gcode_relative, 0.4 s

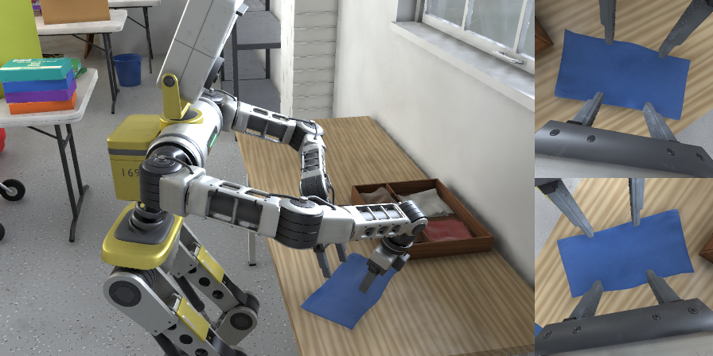R 509 -118 58, -29 17 -94, 50 87 0, 76. L 422 -67 52, 29 -17 -94, -50 -87 0, 70. Base. Camera 364 -1153 866, -9 88 -47, 99 10 0

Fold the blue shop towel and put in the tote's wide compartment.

T1 G91 G1 X3.4 Y1.1 Z-5.1 A0.1 B0.2 C0.0 S75.6
T2 G91 G1 X3.9 Y-2.4 Z-21.2
